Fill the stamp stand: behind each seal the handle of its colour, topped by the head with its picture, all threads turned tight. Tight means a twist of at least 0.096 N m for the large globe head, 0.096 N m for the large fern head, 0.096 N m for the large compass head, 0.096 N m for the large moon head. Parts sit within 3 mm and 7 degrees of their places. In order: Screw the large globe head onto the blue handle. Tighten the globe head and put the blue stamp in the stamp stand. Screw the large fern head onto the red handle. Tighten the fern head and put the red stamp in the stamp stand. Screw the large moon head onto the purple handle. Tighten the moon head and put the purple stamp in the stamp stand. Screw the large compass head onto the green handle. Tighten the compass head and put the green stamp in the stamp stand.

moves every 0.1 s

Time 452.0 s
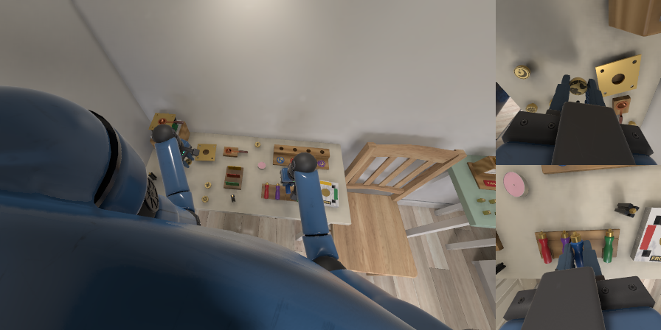C562 R541697336493599515600506507019e551648247 L435696361514599510542485590029e451650281

R476483529516471509500 L547475515508472475500
R475485531517469509500 L549475515505472474500
R475486530518468507500 L551475513499473474500
R475487527519467506500 L553475511493475474500
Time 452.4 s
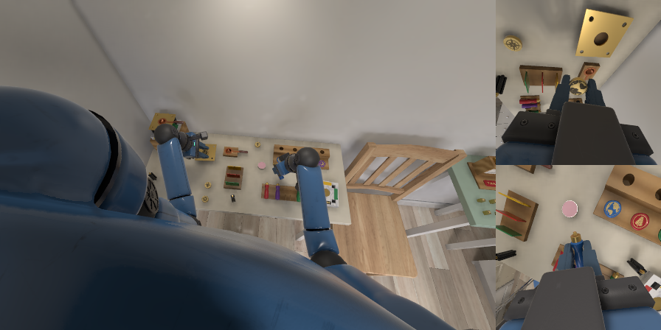C562 R530691349470590531584509554019e551647251 L457685367542588525493476597029e453651277

R474488526520468506500 L553475509487478477500
R473491526520471507500 L552476507481481480500
R472494527522474507500 L549477506475484482500
R472496527524478507500 L546478504471485483500
